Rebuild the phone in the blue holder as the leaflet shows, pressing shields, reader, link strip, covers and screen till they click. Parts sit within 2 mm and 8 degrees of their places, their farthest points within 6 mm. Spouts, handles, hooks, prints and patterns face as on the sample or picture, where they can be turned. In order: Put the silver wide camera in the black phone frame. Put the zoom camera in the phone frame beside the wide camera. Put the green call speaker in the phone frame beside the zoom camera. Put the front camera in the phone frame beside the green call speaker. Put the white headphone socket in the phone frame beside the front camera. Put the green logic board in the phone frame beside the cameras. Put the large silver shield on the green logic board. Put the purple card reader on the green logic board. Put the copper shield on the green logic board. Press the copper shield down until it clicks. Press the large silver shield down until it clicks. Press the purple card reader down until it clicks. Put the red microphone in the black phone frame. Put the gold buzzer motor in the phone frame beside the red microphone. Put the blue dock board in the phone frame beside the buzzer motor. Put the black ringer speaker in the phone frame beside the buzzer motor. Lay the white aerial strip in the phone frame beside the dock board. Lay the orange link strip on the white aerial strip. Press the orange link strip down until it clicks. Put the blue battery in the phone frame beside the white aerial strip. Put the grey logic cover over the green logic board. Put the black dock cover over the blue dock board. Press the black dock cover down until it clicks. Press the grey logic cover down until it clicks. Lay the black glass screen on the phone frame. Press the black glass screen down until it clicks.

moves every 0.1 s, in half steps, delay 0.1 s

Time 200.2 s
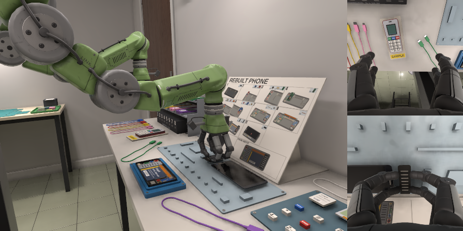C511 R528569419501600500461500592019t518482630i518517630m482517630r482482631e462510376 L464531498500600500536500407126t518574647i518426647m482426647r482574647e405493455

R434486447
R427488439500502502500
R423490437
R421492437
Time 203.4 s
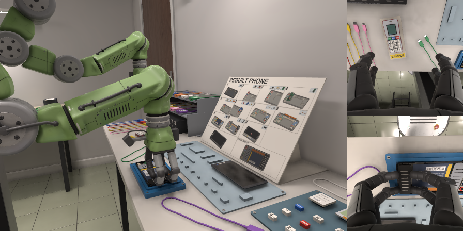C511 R489570387500600500463500593019t518482630i518517631m482517631r482483631e422520351 L464531498500600500536500407126t518574647i518426647m482426647r482574647e405493455

Rt500497500i500503500m500503500r500497500
R500500500r500497500
hold
R498500500r500498500
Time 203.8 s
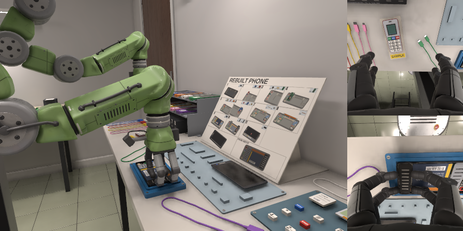C511 R489570387500600500463500593025t518479630i518520631m482520631r482480630e422520351 L464531498500600500536500407126t518574647i518426647m482426647r482574647e405493455

hold
Rr500498501
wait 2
R498490498
R498482500t500498500i500503500m500503500r500496501
R500484502t500493500i500509500m500509500r500491500
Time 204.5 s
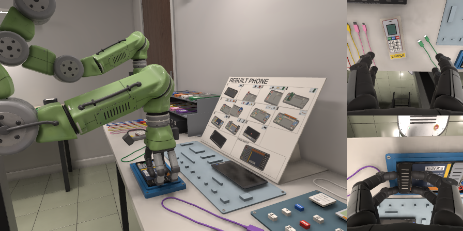C511 R489568387500600500463500593026t518478630i518520631m482520631r482478631e422519351 L464531498500600500536500407126t518574647i518426647m482426647r482574647e405493455

R497490504502500500500t500488503i500514503m500514503r500487503
R495492505t500486508i500518510m500517510r500484510
R494490509t500484516i500515514m500515514r500486514
R494490511502502500500t500481513i500519512m500519512r500482512
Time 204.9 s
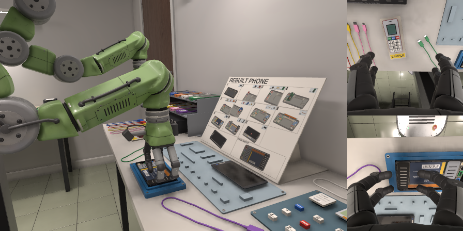C511 R488566389500600500463500593060t518462639i518539640m482538640r482461640e423519351 L464531498500600500536500407126t518574647i518426647m482426647r482574647e405493455

R494492511i500514507m500514507r500487506
R494492511502500500500t500492502
R494492511
R494494511502500500500
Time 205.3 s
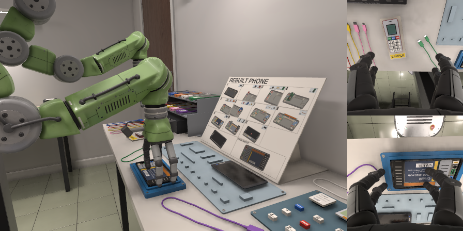C511 R487565391500600502464498593087t518449647i518552647m482552647r482449646e423519351 L464531498500600500536500407126t518574647i518426647m482426647r482574647e405493455

R494494511
R494494511502500500500
R494494509
R492494509502500500500
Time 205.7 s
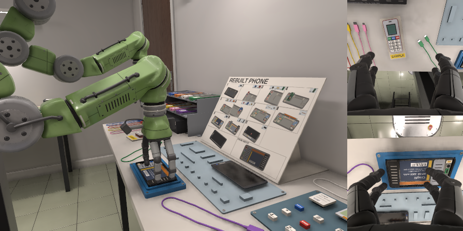C511 R486563394499600503464497593088t518448647i518552647m482552647r482448646e424519352 L464531498500600500536500407126t518574647i518426647m482426647r482574647e405493455

R492496511
R494496511502500500500
R494496511504500503500
R494498511
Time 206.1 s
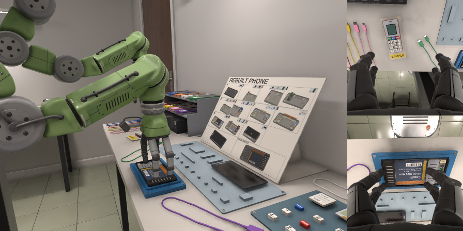C511 R485563396499600504464496593088t518448647i518552647m482552647r482448646e424519352 L464531498500600500536500407126t518574647i518426647m482426647r482574647e405493455

R494498511
R494498509
R497498508502500500500
R497500506
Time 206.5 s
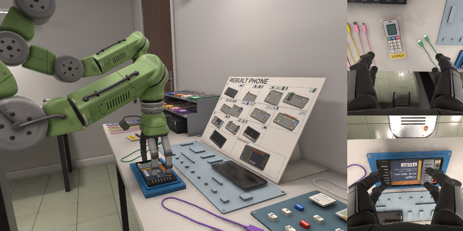C511 R484562399498600505464495593088t518448647i518552647m482552647r482448646e425519352 L464531498500600500536500407126t518574647i518426647m482426647r482574647e405493455

R497502504
R498508500
R498514498502500500500
R498516500504500501500
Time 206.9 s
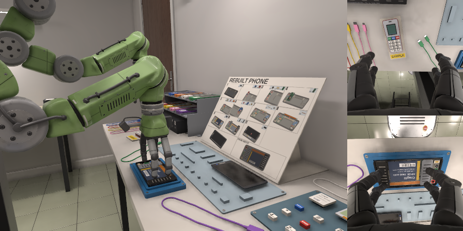C511 R484564400498600505464494593088t518448647i518552647m482552647r482448646e425519352 L464531498500600500536500407126t518574647i518426647m482426647r482574647e405493455

R498516500504500501500
R498514498506500501500
R498520498506500503500
R498524498507500505500r500501502
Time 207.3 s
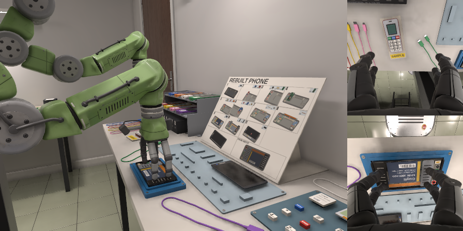C511 R484565400498600508464492593089t518448646i518552647m482552647r482447645e424520352 L464531498500600500536500407126t518574647i518426647m482426647r482574647e405493455

R498528498
R499528496507498505500
Rt500502501
hold
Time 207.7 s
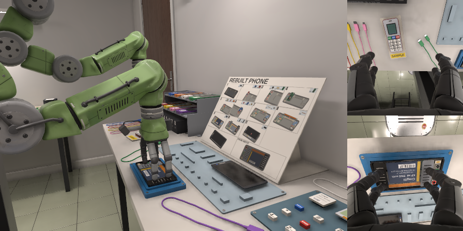C511 R484566400499600507465493593090t519447646i518552647m482552647r482447645e424520352 L464531498500600500536500407126t518574647i518426647m482426647r482574647e405493455

Rt500502502r500502503
R499522496
R498506498505498505500
R498488498498498502500t500503501
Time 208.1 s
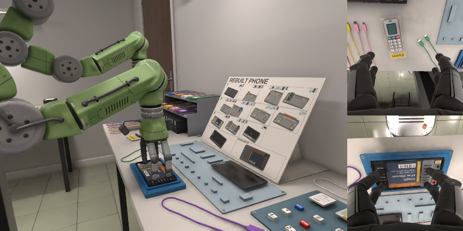C511 R484565400499600506465494593089t518448647i518552647m482552647r482448647e425520352 L464531498500600500536500407126t518574647i518426647m482426647r482574647e405493455

R498486500488498498500t500501500
R495490505481498493500r500500499
R495500505487500494500t500499499
R496508501496500497500
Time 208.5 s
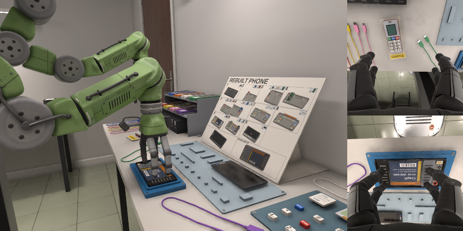C511 R484564400502600495464506593087t518449647i518552647m482552647r482449647e427519354 L465531498500600500536500407126t518574647i518426647m482426647r482574647e405493455

R498514500498500500500
R500514500496500497500
R500516498494500497500
R499520496
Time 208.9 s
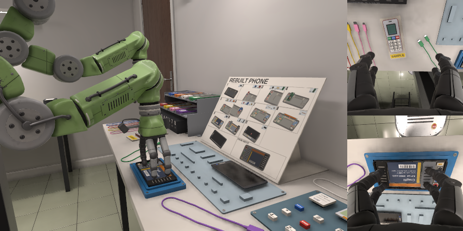C511 R484565401503600494464507593088t518448647i518552646m482552646r482448647e427519354 L464531498500600500536500407126t518574647i518426647m482426647r482574647e405493455

R501524496492502499500
R501528496490502498500
hold
R501528494488502496500
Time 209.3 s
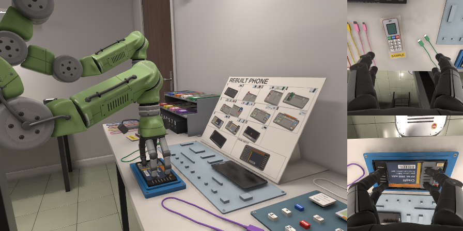C511 R483566401503600494463507593087t518448647i518551645m482551646r482448647e427519354 L464531498500600500536500407126t518574647i518426647m482426647r482574647e405493455

Rm500502501
Ri500502502
R501524494490502498500m500503502
R501502494494502499500
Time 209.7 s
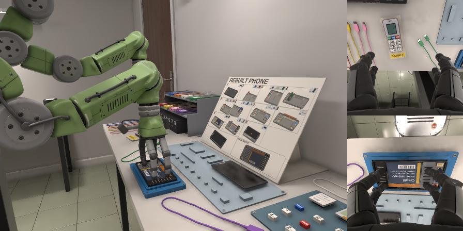C511 R483566401503600494463506593087t518448647i518551645m482551646r482448647e427519354 L464531498500600500536500407126t518574647i518426647m482426647r482574647e405493455

R503482494498500502500
R511478498500490500500i500501501
R519482497500478498500t500502500i500499500m500500499r500502500
R529488495498470498500i500497499m500498499
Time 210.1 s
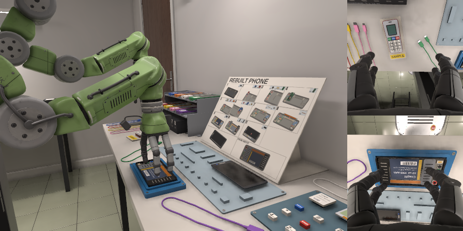C511 R486563400502600496456505589089t518449647i518553647m482554647r482449647e428518354 L465531498500600500536500407126t518574647i518426647m482426647r482574647e405493455

R539490494500464500500m500498499
R548492494500464500500i500500499m500499500r500502500
R552494494500464500500t500503500i500497500m500495500r500506500
R551494496502464500500t500499500m500498500r500501500
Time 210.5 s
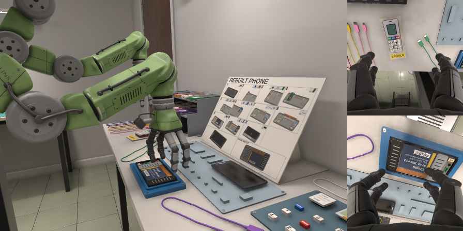C511 R496561399503600497433504574084t518451647i518551646m482551647r482451647e433517358 L464531498500600500536500407126t518574647i518426647m482426647r482574647e405493455

R550496494502464500500t500502500i500493500m500494500r500504500
R550498494500464500500t500499500i500501500m500501500r500497500
R550496494500466500500m500501500
R552498494502466498500e535484512 Le502502500
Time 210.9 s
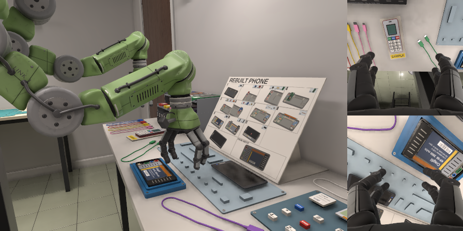C511 R506560399502600498417503556080t518451647i518547647m482548647r482453647e439515361 L464531498500600500536500407126t518574647i518426647m482426647r482574647e405493455

R552500494502464498500t500499500
R550500494500464500500
R549502496500464500500
R549504496500464500500
